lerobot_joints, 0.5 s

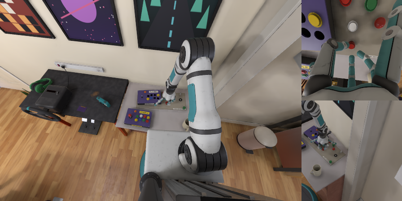R joints -9 54 109 -1 17 145, 518 72 58, 0 -1 -100, -71 -71 0, 31, tips 0 -24 147, 112 -36 130, 14 19 146, -14 19 147, -112 -36 130. Torso joints 696. Camera 8 191 971, 48 3 -87, 6 -100 0
{"j1.pos": -9.0, "j2.pos": 53.9, "j3.pos": 109.2, "j4.pos": -0.8, "j5.pos": 16.8, "j6.pos": 144.7, "grip.pos": 20, "thumb_x.pos": 0.0, "thumb_y.pos": -24.0, "thumb_z.pos": 146.7, "index_x.pos": 111.6, "index_y.pos": -36.0, "index_z.pos": 130.4, "middle_x.pos": 13.7, "middle_y.pos": 19.0, "middle_z.pos": 146.4, "ring_x.pos": -13.8, "ring_y.pos": 19.1, "ring_z.pos": 146.5, "little_x.pos": -112.2, "little_y.pos": -36.4, "little_z.pos": 129.6, "t1.pos": 696.3}

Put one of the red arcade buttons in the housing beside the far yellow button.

{"j1.pos": -9.1, "j2.pos": 58.4, "j3.pos": 106.5, "j4.pos": -1.0, "j5.pos": 15.0, "j6.pos": 144.9, "grip.pos": 14, "thumb_x.pos": 0.0, "thumb_y.pos": -18.8, "thumb_z.pos": 146.7, "index_x.pos": 112.9, "index_y.pos": -36.4, "index_z.pos": 129.5, "middle_x.pos": 10.7, "middle_y.pos": 15.0, "middle_z.pos": 146.4, "ring_x.pos": -10.9, "ring_y.pos": 15.1, "ring_z.pos": 146.5, "little_x.pos": -112.8, "little_y.pos": -36.3, "little_z.pos": 129.3, "t1.pos": 696.4}
